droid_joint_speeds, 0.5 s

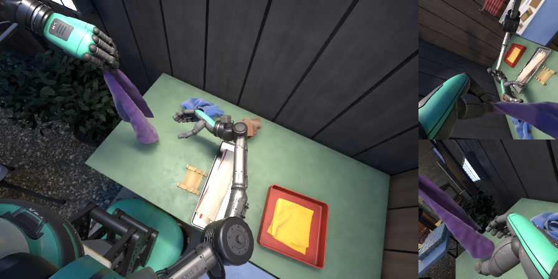R joints 60 36 -64 59 142 -73 -18, 507 -82 953, -64 70 -31, 74 67 0, 63, tips 15 8 124, 21 86 125, 4 85 125, -13 86 121, -27 88 109. L joints 70 45 -36 109 99 -77 -43, 469 77 1183, 37 -25 -90, 9 97 -23, 0, tips 12 -44 125, 18 -52 126, 3 -50 127, -13 -47 121, -27 -49 109. Torso joints 286. Base. Camera 238 -305 1560, 41 15 -90, 45 -89 5

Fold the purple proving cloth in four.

[0.00, 0.00, 0.00, 0.00, 0.00, 0.00, 0.00, 0.35, 0.000, 0.000, 0.000, 0.000, 0.000, 0.000, 0.000, 0.000, 0.000, 0.000, 0.000, 0.000, 0.000, 0.000, 0.000, 0.07, 0.08, -0.11, 0.30, -0.49, 0.10, 0.30, 1.00, 0.000, 0.000, 0.000, 0.000, 0.000, 0.000, 0.000, 0.000, 0.000, 0.000, 0.000, 0.000, 0.000, 0.000, 0.000, 0.000, 0.000, 0.000, 0.000]
